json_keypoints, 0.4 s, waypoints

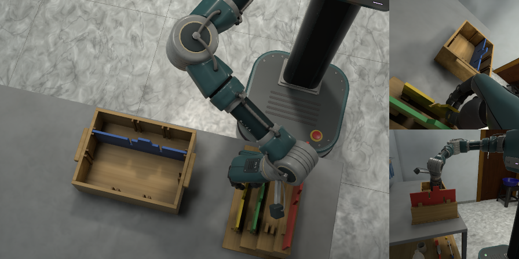R 549 -116 110, 0 12 -99, 5 -99 -12, 5, tips 15 36 125, 24 56 126, 7 57 126, -10 40 66, -22 39 59. Base. Camera 853 -152 1319, -31 -10 -94, -29 96 0
{"arm": {"points": [549.0, -131.2, 229.2, 548.2, -103.8, 111.7, 549.3, -128.6, 108.6], "thumb": [15.0, 36.5, 124.8], "index": [23.7, 56.5, 126.1], "middle": [6.5, 56.6, 125.9], "ring": [-9.8, 40.0, 65.8], "little": [-21.6, 38.9, 59.3]}, "base": [0.0, 0.0, 0.000]}

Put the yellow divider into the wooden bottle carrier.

{"arm": {"points": [549.4, -131.5, 229.2, 548.2, -106.4, 111.5, 549.3, -126.2, 108.9], "thumb": [15.9, 48.0, 121.0], "index": [23.3, 50.2, 124.1], "middle": [5.7, 51.4, 123.9], "ring": [-9.8, 40.0, 63.8], "little": [-20.6, 39.9, 57.3]}, "base": [0.0, 0.2, 0.000]}
